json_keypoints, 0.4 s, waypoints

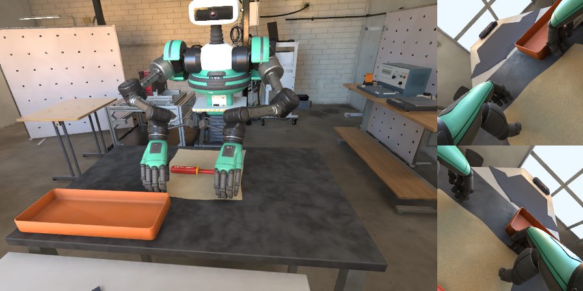R 647 -101 26, -1 0 -100, 99 12 -1, 50, tips 15 14 124, 21 79 126, 4 79 125, -12 80 122, -28 82 109. L 651 91 24, -1 1 -100, -99 16 1, 50, tips 15 -14 124, 21 -79 126, 4 -80 125, -12 -80 122, -27 -82 109. Base. Camera 1232 164 438, -90 -13 -42, -13 99 -4
{"right": {"points": [647.3, -101.0, 146.1, 611.6, -104.7, 26.3, 681.5, -96.3, 25.9], "thumb": [15.0, 13.9, 124.5], "index": [20.9, 79.2, 125.6], "middle": [4.1, 79.3, 125.4], "ring": [-12.4, 80.4, 121.7], "little": [-27.7, 81.9, 109.0]}, "left": {"points": [652.9, 89.8, 144.3, 616.9, 96.3, 24.8, 686.0, 85.3, 23.9], "thumb": [15.2, -14.3, 124.2], "index": [21.2, -79.0, 125.6], "middle": [4.0, -79.6, 125.4], "ring": [-12.5, -80.1, 121.8], "little": [-27.4, -82.1, 108.9]}, "base": [0.0, 0.0, 0.000]}

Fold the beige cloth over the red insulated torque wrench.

{"right": {"points": [646.9, -101.0, 137.9, 611.3, -104.7, 18.1, 681.0, -96.3, 17.7], "thumb": [15.1, 13.9, 124.5], "index": [21.0, 79.5, 125.6], "middle": [4.1, 79.0, 125.4], "ring": [-12.5, 80.4, 121.7], "little": [-27.6, 81.7, 109.0]}, "left": {"points": [646.3, 89.2, 135.7, 610.0, 95.8, 16.2, 679.6, 84.7, 15.3], "thumb": [15.3, -14.4, 124.2], "index": [21.1, -78.7, 124.9], "middle": [4.0, -79.8, 125.4], "ring": [-12.4, -80.3, 121.8], "little": [-27.2, -82.1, 108.7]}}
